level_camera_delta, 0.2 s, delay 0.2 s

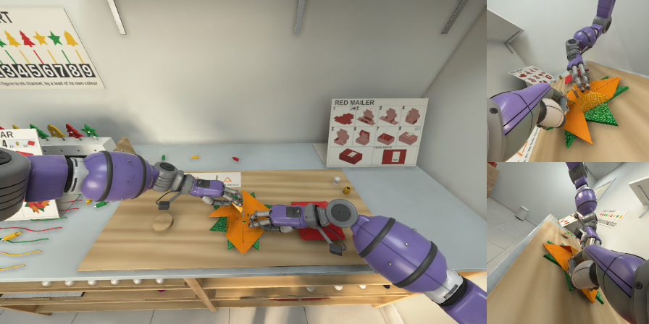R 83 509 254, -35 93 10, -90 -37 22, 16, tips 27 78 96, 24 108 123, 6 110 124, -10 40 66. L -70 489 327, 35 94 -1, -93 34 -11, 14, tips 27 -78 96, 26 -107 124, 6 -107 125, -10 -40 66. Base. Head 0 41. Camera 514, 0 65 76, 100 0 0

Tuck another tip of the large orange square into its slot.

R501506499499500497485t500500500i501499501m499492502r500500501 L499501507500499501499t500500500i498502501m500501500r500500500 B500500500
